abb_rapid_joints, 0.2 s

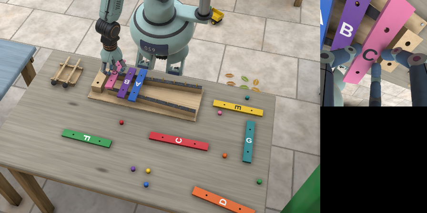R joints 18 17 133 4 21 69, 312 -116 102, 0 -2 -100, -1 -100 2, 31, tips 0 -29 147, 15 14 144, -15 14 144. Torso joints 264. Base. Camera 1268 356 1235, -58 -15 -80, -26 97 0
MoveAbsJ [18.2,17.1,133.0,4.0,21.5,68.7], vmax, fine, tool0;
g_MoveTo 31.1;
Set_thumb [0.0,-29.5,146.6];
Set_index [14.8,14.3,143.7];
Set_middle [-15.0,14.0,143.8];
Set_torso [264.3];
Set_base [0.0,0.0,0.0];

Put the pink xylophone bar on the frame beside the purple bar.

MoveAbsJ [14.1,18.5,133.7,-13.4,18.5,88.2], vmax, fine, tool0;
g_MoveTo 16.0;
Set_thumb [0.0,-17.5,142.7];
Set_index [11.8,7.2,141.1];
Set_middle [-11.8,6.4,141.1];
